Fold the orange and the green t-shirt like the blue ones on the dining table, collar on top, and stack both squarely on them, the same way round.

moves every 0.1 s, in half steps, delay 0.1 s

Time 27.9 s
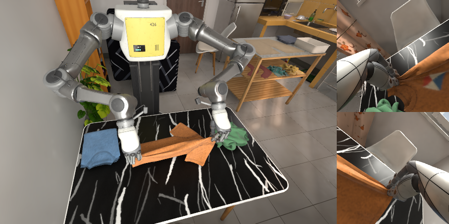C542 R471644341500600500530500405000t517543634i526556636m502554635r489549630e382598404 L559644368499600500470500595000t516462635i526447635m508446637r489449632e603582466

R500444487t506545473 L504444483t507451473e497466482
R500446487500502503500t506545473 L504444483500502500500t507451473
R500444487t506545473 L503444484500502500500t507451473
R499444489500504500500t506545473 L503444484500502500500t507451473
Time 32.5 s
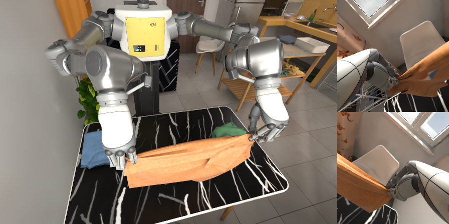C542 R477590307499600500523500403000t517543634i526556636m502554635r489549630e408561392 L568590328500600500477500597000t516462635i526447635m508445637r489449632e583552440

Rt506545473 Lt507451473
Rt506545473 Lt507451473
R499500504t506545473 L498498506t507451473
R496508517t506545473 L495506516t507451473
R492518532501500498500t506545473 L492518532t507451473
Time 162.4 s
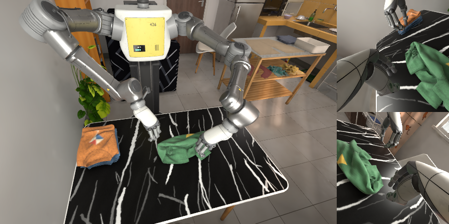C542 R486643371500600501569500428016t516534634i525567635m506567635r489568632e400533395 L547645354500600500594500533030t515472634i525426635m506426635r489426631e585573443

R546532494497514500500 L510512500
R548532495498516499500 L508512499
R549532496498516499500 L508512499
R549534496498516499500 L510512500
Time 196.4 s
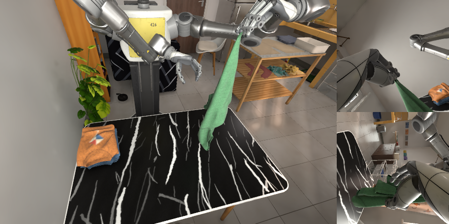C542 R531597420528562426596484522050t513518634i525584636m507584636r488584631e438515405 L559533388433571477567570523000t520445630i528443637m506455632r489449632e612558477

R564494511488500508500e571484540 Lt504469479
R564494511488500508500 Lt504469479
R564492511485500509500 Lt504469479
R564492511485500509500 Lt504469479
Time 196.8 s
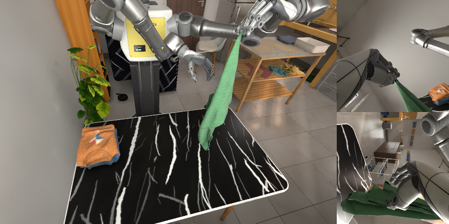C542 R543596422523557421597492523050t513518634i525584636m507584636r488584631e454511414 L560533388433571477567570523000t520445630i528443637m506455632r489449632e612558477

R562492509486500507500 Lt504469479
R541494507492500504500e533512519 Lt504469479
R515496504 Lt504469479
Lt504469479
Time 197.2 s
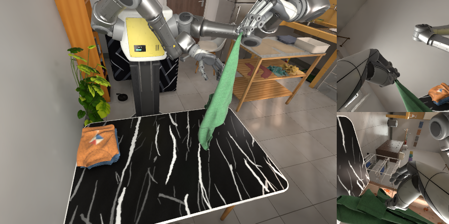C542 R556595423519550416597500522050t513518634i525584636m507584636r488584631e465510423 L560533388433571477567570523000t520445630i528443637m506455632r489449632e612558477

Lt504469479
R496498502 Lt504469479
Lt504469479
Lt504469479
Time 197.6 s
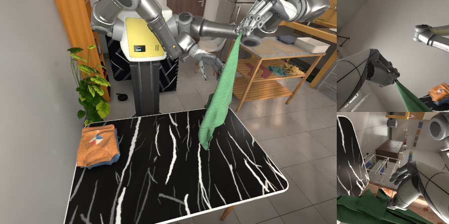C542 R556595423520550416597499523050t513518634i525584636m507584636r488584631e465511422 L559533388433571477567570523000t520445630i528443637m506455632r489449632e612558477

Lt504469479
Lt504469479
Lt504469479
Lt504469479
Lt504469479
Lt504469479
Lt504469479
Lt504469479
Lt504469479
Lt504469479
Lt504469479
Lt504469479
Lt504469479
Lt504469479
Lt504469479
Lt504469479
Lt504469479
Lt504469479
Lt504469479
Lt504469479
Lt504469479
Lt504469479
Lt504469479
Lt504469479
Lt504469479
Lt504469479
Lt504469479
Lt504469479
Lt504469479
Lt504469479
Lt504469479
Lt504469479
Lt504469479
Lt504469479
Lt504469479
Lt504469479
Lt504469479
Lt504469479
Lt504469479
Lt504469479
Lt504469479
Lt504469479
Lt504469479
Lt504469479
Lt504469479
R500500497 Lt504469479
R506504487 Lt504469479
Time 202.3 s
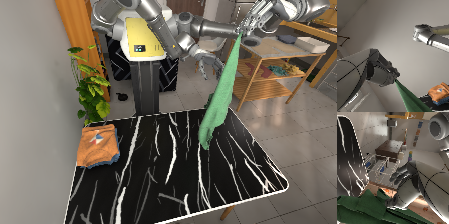C542 R556595423520550416597499523050t513518634i525584636m507584636r488584631e465511422 L559533388433571477567570523000t520445630i528443637m506455632r489449632e612558477

R512508479499500502500 Lt504469479
R515510476 Lt504469479
R512510476500498500500 Lt504469479
R512510476 Lt504469479
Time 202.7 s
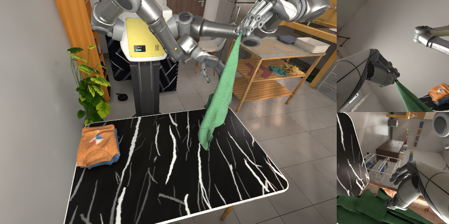C542 R559597419519550416597500523050t513518634i525584636m507584636r488584631e465513421 L559533388433571477567570523000t520445630i528443637m506455632r489449632e612558477

R511510478 Lt504469479
R508512478e504516493 Lt504469479
R505512475 Lt504469479
R505512475 Lt504469479
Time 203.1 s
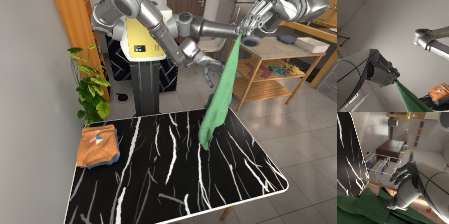C542 R562599413520550416597500523050t513518634i525584636m507584636r488584631e465517419 L559533388434571477567570523000t520445630i528443637m506455632r489449632e612558477

R503514474 Lt504469479
R503514474 Lt504469479
R504510480 Lt504469479
R499504492 Lt504469479
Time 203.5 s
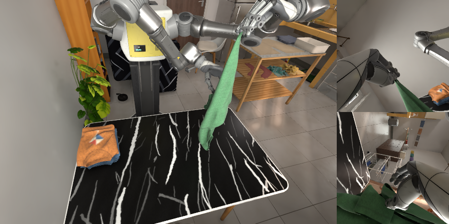C542 R563603407520550416597500523050t513518634i525584636m507584636r488584631e465521416 L559533388433571477567570523000t520445630i528443637m506454632r489449632e612558477

Lt504469479
Lt504469479
Lt504469479
Lt504469479
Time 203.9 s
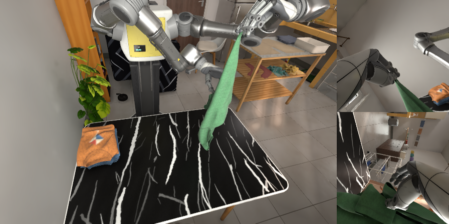C542 R563603406520550416597500524050t513518634i525584636m507584636r488584631e464522415 L559533388433571477567570523000t520445630i528443637m506454632r489449632e612558477

Lt504469479
R497498500 Lt504469479
Lt504469479
Lt504469479
R496498502 Lt504469479
Lt504469479
Lt504469479
Rt500502500i499497500m500498500r500499500 Lt504469479
Rt501505500i499493500m500494500r500495500 Lt504469479
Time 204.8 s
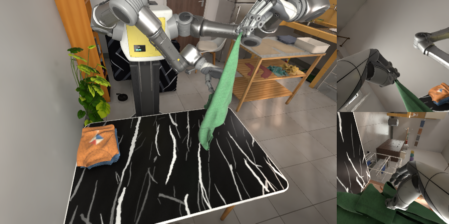C542 R563604406520550416597500524050t513518634i525584636m507584636r488584631e464522415 L559533388433571477567570523000t520445630i528443637m506454632r489449632e612558477

Rt501505500 Lt504469479
Rt501505500i500493500m500494500r500495500 Lt504469479
Rt501505500i500493500m500494500r500495500 Lt504469479
Rt501505500i500493500m500494500r500495500 Lt504469479
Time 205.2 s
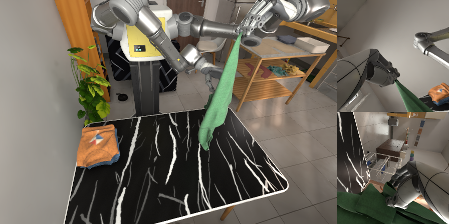C542 R563604406520550416597500524036t514524634i525575636m507576636r489578631e464522415 L559533388433571477567570523000t520445630i528443637m506454632r489449632e612558477

Rt501505500i500493500m500494500r500495500 Lt504469479
Rt501505500i500493500m500494500r500495500 Lt504469479
Rt501505500i500493499m500494499r500495500 Lt504469479
Rt501505500i500493499m500494499r500495500 Lt504469479
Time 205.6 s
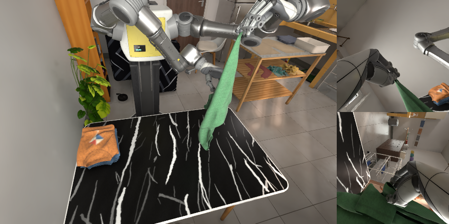C542 R563604406520550416597500524021t515530634i525566636m507568636r489571631e464522415 L559533388433571477567570523000t520445630i528443637m506454632r489449632e612558477

Rt501505500i500494500m500494500r500495500 Lt504469479
Rt501505500i500495500m500495500r500495500 Lt504469479
Rt501505500i500495500m500495500r500495500 Lt504469479
Rt501505500i500494500m500495500r500495500 Lt504469479
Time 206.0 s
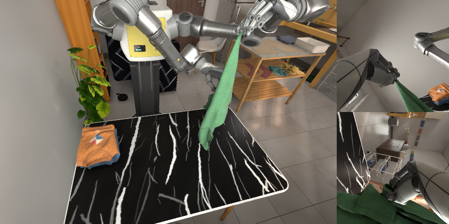C542 R563604406520550416597500524009t516536634i525559636m507562636r489566631e464522415 L559533388433571477567570523000t520445630i528443637m506454632r489449632e612558477

Rt501505500i500494499m500495500r500495500 Lt504469479
Rt501505500i500495499m500495500r500495500 Lt504469479
Rt501506500m500494500r500495500 Lt504469479
Rr500495500 Lt504469479
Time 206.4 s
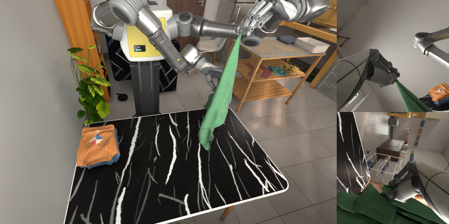C542 R563604406520550416597500524000t517539635i526555636m507556636r489558632e464522415 L559533388433571477567570523000t520445630i528443637m506454632r489449632e612558477

Rt502520493i497489496m499493496r500494500 Lt504469479
Rt505537483i494480491m498487493 Lt504469479
Rt507550471i491473485m498483490 Lt504469479
Rt507549472 Lt504469479
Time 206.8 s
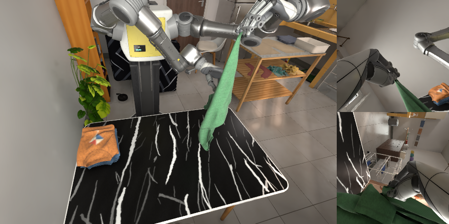C542 R563604406520550416597500524000t517541635i526554636m504551635r489552632e464522415 L559533388433571477567570523000t520445630i528443637m506454632r489449632e612558477

Rt507548472 Lt504469479
Rt507547472 Lt504469479
Rt507547472 Lt504469479
Rt507547472 Lt504469479
Rt507547472 Lt504469479
Rt507547472 Lt504469479
Rt507547472 Lt504469479
Rt507547472 Lt504469479
Rt507547472 Lt504469479
Rt507547472 Lt504469479
Rt507547472 Lt504469479
Rt507547472 Lt504469479
Rt507547472 Lt504469479
Rt507547472 Lt504469479
Rt507547472 Lt504469479
Rt507547472 Lt504469479
Rt507547472 Lt504469479
Rt507547472 Lt504469479
Rt507547472 Lt504469479
Rt507547472 Lt504469479
Rt507547472 Lt504469479
Rt507547472 Lt504469479
Rt507547472 Lt504469479
Rt507547472 Lt504469479
Rt507547472 Lt504469479
Rt507547472 Lt504469479
Rt507547472 Lt504469479
Rt507547472 Lt504469479
Rt507547472 Lt504469479
Rt507547472 Lt504469479
Rt507547472 Lt504469479
Rt507547472 Lt504469479
Rt507547472 Lt504469479
Rt507547472 Lt504469479
R496494505503500500500t507547472 L498500499t504469479
R493484512508500499500t507547472 L500504490501500496500t504469479
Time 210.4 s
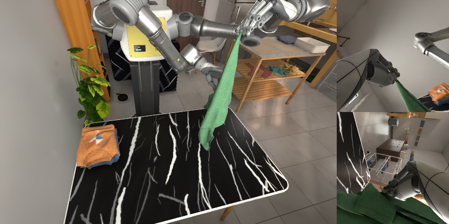C542 R563604406520550416597500524000t517542635i527554636m506552635r489552632e464522415 L559533388433571477567570523000t520445630i528443637m506455632r489449632e612558477

R489478517514500499500t507547472 L503508484504500493500t504469479
R488474518515498497500t507547472e479484494 L502508481502500491500t504469479
R489476520517498496500t507547472e479484494 L502508481502500491500t504469479
R489476520518500497500t507547472e478488492 L502508481502500491500t504469479
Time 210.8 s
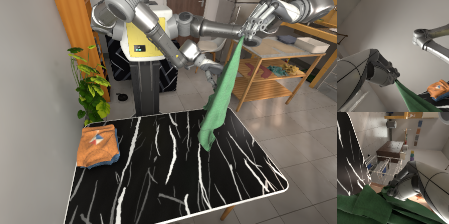C542 R562600409521557421597497524000t517542635i527554636m506552635r489552632e461519414 L561535384436574478570567524000t520445630i528443637m506454632r489449632e610557474

R491476521517500498500t507547472e478490492 L504510483502500491500t504469479
R489474520517498498500t507547472e476490491 L505510481502498491500t504469479
R489476520518498497500t507547472e476490491 L502508481502498491500t504469479
R489476520518498497500t507547472 L502508481502500491500t504469479
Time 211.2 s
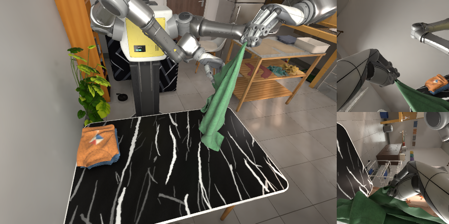C542 R560596413523566429597492524000t517542635i527554636m506552635r489552632e455515413 L563538380441578480574562526000t520445630i528443637m506455632r489449632e608555469

R489476520517500498500t507547472 L504510483502500491500t504469479
R488476518515500497500t507547472 L504508483502500491500t504469479
R489476520517498496500t507547472 L504510483502500491500t504469479
R489476520518498497500t507547472 L504510480502500491500t504469479
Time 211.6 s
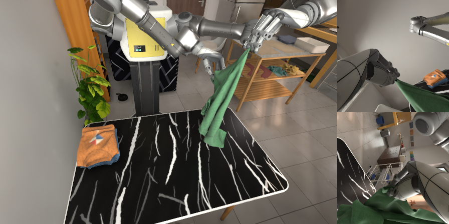C542 R559592417524574437596488523000t517542635i527554636m506552635r489552632e450513412 L564540376445581481577558527000t520445630i528443637m506455632r489449632e605553465

R490476518517498498500t507547472 L502512481502498491500t504469479
R491470514516498500500t507547472 L501514483503498490500t504469479
R491466511516498500500t507547472 L504518485503500490500t504469480
R492464509518496500500t507547472 L503520484503500490500t504469480
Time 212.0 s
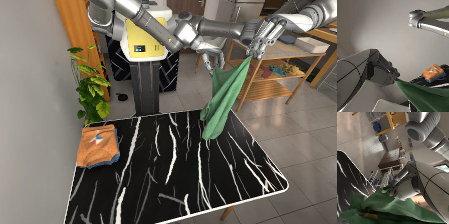C542 R557586421527581448596483523000t517543635i527554636m506552635r489552632e445510411 L566544371451586483581552529000t520445630i528443637m506455632r489449632e603552461

R494464508518496500500t507547472 L503524484505500488500t504469479
R493462505517496501500t507547472 L503524484505500488500t504469479
R494462508517496501500t507547472 L503524484502500488500t504469479
R494462508516496500500t507546472 L501522486502500488500t504469479
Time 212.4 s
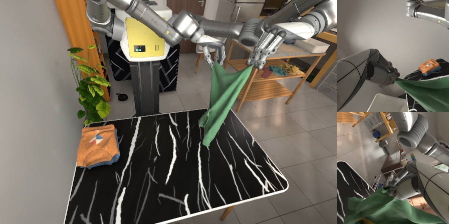C542 R556579423528588460595480523000t517543635i527554636m506552635r489552632e440505411 L568550367458590486585544530000t520445630i528443637m506455632r489449632e600551457

R494464508516498500500t507546472 L501522486505500488500t504469479
R494462508517498501500t507546472 L501522486505500488500t504469479
R494464508517496501500t507546473e491464524 L501524486503500487500t504469479
R494464508516496500500t507546473e493464525 L504524485503498487500t504469479
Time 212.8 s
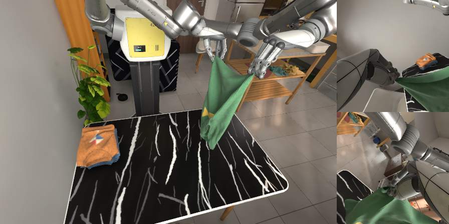C542 R555573425528591471595478522000t517543635i527554636m506552635r489552632e437499415 L569555364464593488587538530000t520445630i528443637m506455632r489449632e596550453

R492464506516496500500t507546473e494464529 L501522486502500488500t504469479
R492464506517496501500t507546473 L501524486503500490500t504469479
R493470505516498500500t507546473 L502518488503500490500t504469480
R496482505t507546472 L499508494t504469480
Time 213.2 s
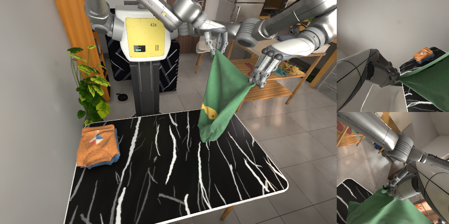C542 R555565426528594483594476523000t517543635i527554636m506552635r489552632e435490421 L570561360472596490590530531000t520445631i528443637m506455632r489449632e593549449

Rt507546472 Lt504469479
R497498503t507546473 Lt504469479
Rt507546473 Lt504469479
Rt507546473 Lt504469480
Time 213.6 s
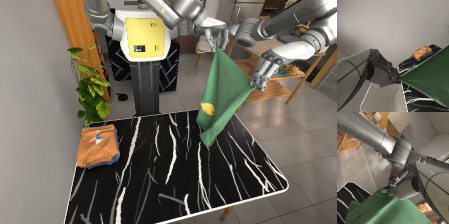C542 R554562427529595489594474522000t517543635i527554636m506552635r489552632e434488423 L571563358475597492591526532000t520445631i528443637m506455632r489449632e591549448

Rt507546473 Lt504469480
R495498503t507546473 L495496503t504469479
Rt507546473 Lt504469479
Rt507546472 L495498503t504469479
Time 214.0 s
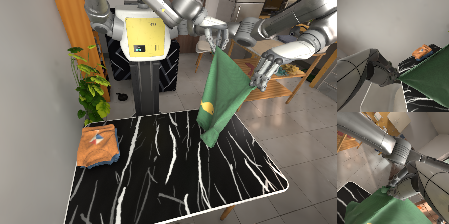C542 R554562427529595488594474522000t517543635i527554636m506552635r489552632e434488423 L571563358475597491591526532000t520445631i528443637m506455632r489449632e591549448

Rt507546472 L495498503t504469480
Rt507546473 Lt504469480
Rt507546473 Lt504469479
Rt507546473 Lt504469479
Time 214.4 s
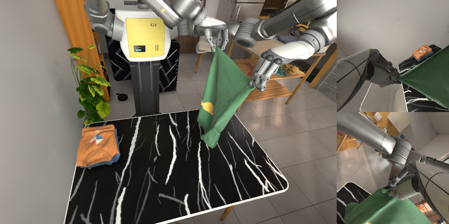C542 R554562427529595488594474522000t517543635i527554636m506552635r489552632e434488423 L571563358475597491591526532000t520445631i528443637m506455632r489449632e591549448

Rt507546473 Lt504469479
Rt507546472 Lt504469480
Rt507546472 Lt504469480
Rt507546473 Lt504469479
Rt507546473 Lt504469479
Rt507546473 Lt504469479
Rt507546472 Lt504469480
Rt507546472 Lt504469480
Rt507546473 Lt504469479
Rt507546473 Lt504469479
Rt507546473 Lt504469479
Rt507546472 Lt504469480
Rt507546472 Lt504469480
Rt507546473 Lt504469479
Rt507546473 Lt504469479
Rt507546473 Lt504469479
Rt507546472 Lt504469480
Rt507546472 Lt504469480
Rt507546473 Lt504469479
Rt507546473 Lt504469479
Rt507546472 Lt504469479
Rt507546472 Lt504469480
Rt507546472 Lt504469480
Rt507546473 Lt504469479
Rt507546473 Lt504469479
Rt507546473 Lt504469479
Rt507546472 Lt504469480
Rt507546472 Lt504469480
Rt507546472 Lt504469479
Rt507546473 Lt504469479
Rt507546473 Lt504469479
Rt507546472 Lt504469480
Rt507546472 Lt504469480
Rt507546472 Lt504469479
Rt507546473 Lt504469479
Rt507546473 Lt504469479
Rt507546472 Lt504469480
Rt507546472 Lt504469480
Rt507546472 Lt504469479
Rt507546472 Lt504469479
Rt507546472 Lt504469479
Rt507546472 Lt504469480
Rt507546473 Lt504469480
Rt507546473 Lt504469479
Rt507546472 Lt504469479
Rt507546472 Lt504469479
Rt507546472 Lt504469479
Rt507546472 Lt504469480
Rt507546472 Lt504469480
Rt507546472 Lt504469479
Rt507546472 Lt504469479
Rt507546472 Lt504469479
Rt507546472 Lt504469479
Rt507546472 Lt504469480
Rt507546472 Lt504469480
Rt507546472 Lt504469479
Rt507546472 Lt504469479
Rt507546472 Lt504469479
Rt507546472 Lt504469479
Rt507546472 Lt504469480
Rt507546472 Lt504469480
Rt507546472 Lt504469479
R497508503t507546472 L499506502t504469479
R501528506t507546472 L501526498t504469479
R501544506t507546472 L501542496500498500500t504469479e500518497
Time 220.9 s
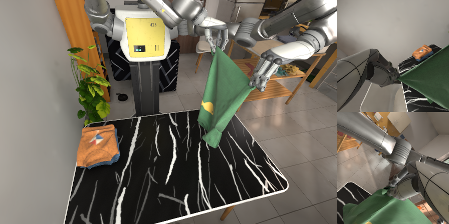C542 R554563427529595488594474522000t517543635i527554636m506552636r489552632e434489422 L571563358475597491591526532000t520445631i528443637m506455632r489449632e591549448

R494548501t507546472 L495546493t504469480e501516498
R480544499500498500500t507546472 L484540495500496497500t504469480e503522497
R466536498t507546472 L467534493500492497500t504469479e504528501
R457530496502500501500t507546472 L455528494500492497500t504469479
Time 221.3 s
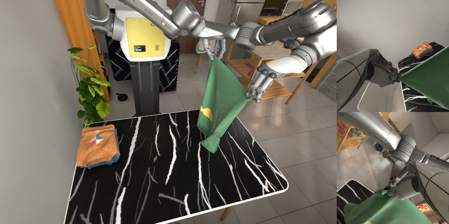C542 R553573427528595488594475522000t517543635i527554636m506552636r489552632e434500413 L571573357476597492591525533000t520445631i528443637m506455632r489449632e593554449

R454530493t507546472 L453528495500492497500t504469479
R457532493500500503500t507546472 L454530493500492497500t504469480
R458532491t507546472 L457532493501492498500t504469480
R458532491t507546472 L458534491501492498500t504469480
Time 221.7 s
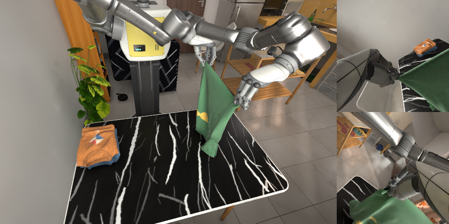C542 R545579426528595489594475522000t517543635i527554636m507552636r489552632e426507406 L562579355479597491589523538000t520445631i528443637m506455632r489449632e594559450

R458534491499498502500t507546472 L459532493498492499500t504469480
R458536494t507546472 L458534494498494499500t504469479
R461538494500500503500t507546472 L460536495500494500500t504469479
R463538495t507546472 L461538494501494498500t504469479
